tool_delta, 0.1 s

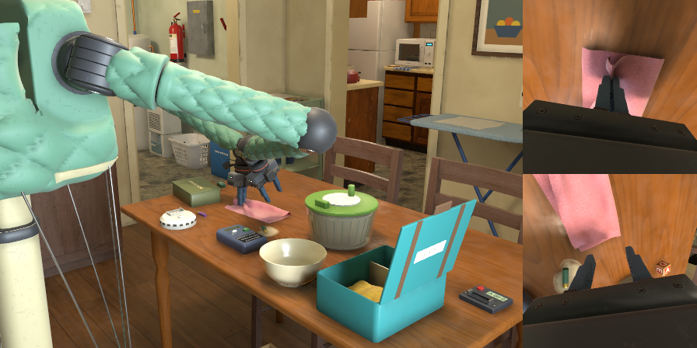R 36 614 1833, 36 88 30, 68 -47 56, 50. L -85 697 1979, -7 100 -5, 77 9 63, 3. Base. Camera 720, 0 28 96, 100 1 0

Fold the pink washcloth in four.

R500500500 L499501493514499500502 B500500500
